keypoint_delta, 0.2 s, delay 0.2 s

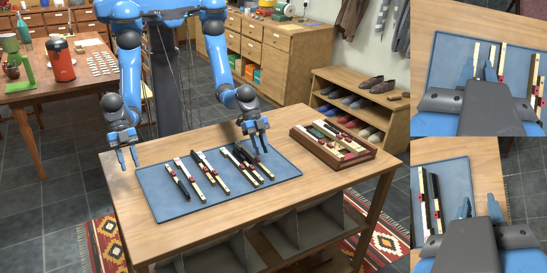R -270 647 874, 27 79 -55, -90 0 -44, 34. L 199 678 992, 26 79 -56, -91 1 -41, 22. Base. Camera 775, -1 52 85, 100 2 0

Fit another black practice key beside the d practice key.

R500500500 L462511485500500499500500499 B500500500
